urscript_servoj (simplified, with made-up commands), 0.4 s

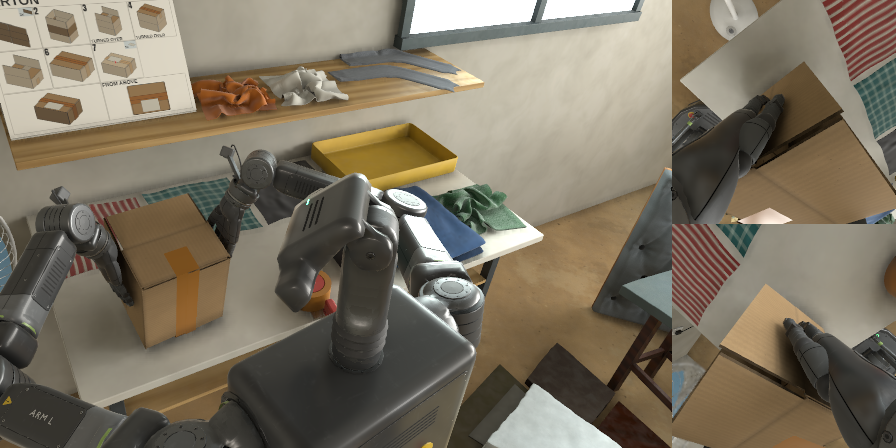R joints 80 35 -70 82 94 -72 134, 572 -55 1027, 10 93 -35, 14 -37 -92, 30, tips 55 104 74, 27 143 97, 5 154 101, -18 145 97, -40 123 85. L joints 78 30 -66 78 93 -76 128, 574 33 1027, 2 -94 -35, -18 -35 92, 31, tips 55 -104 74, 27 -144 94, 5 -155 100, -18 -146 96, -40 -124 84. Torso joints 304. Base. Camera -304 356 1805, 58 -55 -60, -63 -77 10
right: servoj([1.3989, 0.6025, -1.2202, 1.4398, 1.6327, -1.2550, 2.3379])
right: rq_move(176)
right: set_thumb([0.055, 0.104, 0.074])
right: set_index([0.027, 0.143, 0.097])
right: set_middle([0.005, 0.154, 0.101])
right: set_ring([-0.018, 0.145, 0.097])
right: set_little([-0.040, 0.123, 0.085])
left: servoj([1.3680, 0.5171, -1.1523, 1.3560, 1.6168, -1.3204, 2.2390])
left: rq_move(173)
left: set_thumb([0.055, -0.104, 0.074])
left: set_index([0.027, -0.144, 0.094])
left: set_middle([0.005, -0.155, 0.100])
left: set_ring([-0.018, -0.146, 0.096])
left: set_little([-0.040, -0.124, 0.084])
set_torso([0.304])
set_base([0.000, 0.000, 0.0000])

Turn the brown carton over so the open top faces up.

right: servoj([1.3613, 0.6704, -1.2416, 1.6791, 1.4133, -1.0880, 2.4605])
right: rq_move(183)
right: set_index([0.027, 0.141, 0.098])
right: set_middle([0.004, 0.151, 0.106])
right: set_ring([-0.018, 0.143, 0.099])
left: servoj([1.3041, 0.6567, -1.1434, 1.5987, 1.4901, -1.1510, 2.2484])
left: rq_move(178)
left: set_index([0.027, -0.143, 0.096])
left: set_middle([0.004, -0.152, 0.105])
left: set_ring([-0.018, -0.144, 0.099])
left: set_little([-0.040, -0.125, 0.084])
set_base([0.000, 0.000, -0.0002])
